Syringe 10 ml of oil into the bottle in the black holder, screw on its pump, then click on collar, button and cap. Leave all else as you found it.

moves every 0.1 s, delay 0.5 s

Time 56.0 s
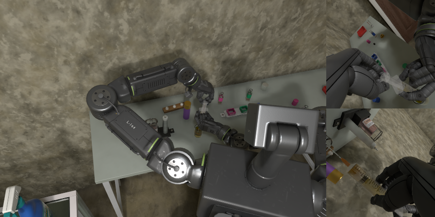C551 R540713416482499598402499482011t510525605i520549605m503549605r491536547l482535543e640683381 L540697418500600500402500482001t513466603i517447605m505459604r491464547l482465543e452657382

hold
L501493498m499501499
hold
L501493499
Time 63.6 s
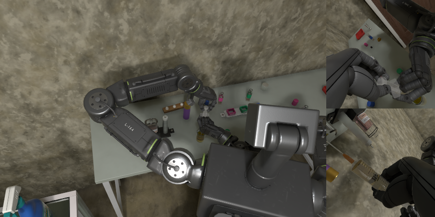C551 R542714414483488598402489481000t513536602i519542603m504540601r491536547l482535543e642693378 L542697409501600500402501482008t513472604i520453606m505451605r491466548l482466543e450658380

L501496498
L500495498
Rt503529483i494480488
hold
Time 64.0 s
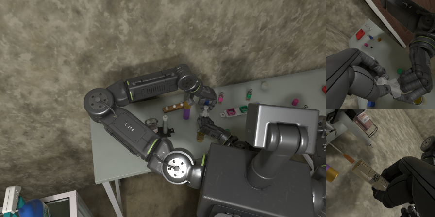C551 R542714414483488598402489481000t513536602i519542603m504540601r491536547l482535543e642693378 L542697410501600500402501482008t513472604i520453606m505451605r491465547l482465543e450658380

L501496499
hold
L501496499
L501495499
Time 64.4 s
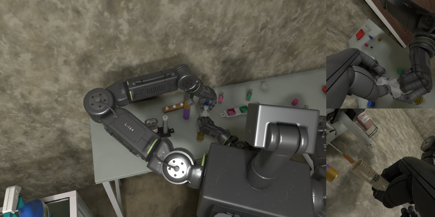C551 R542714414483488598402489481000t513536602i519542603m504540601r491536547l482535543e642693378 L542696409501600500402501482008t513472604i520453606m505450605r491465547l482465543e450658380

hold
hold
hold
L501495498
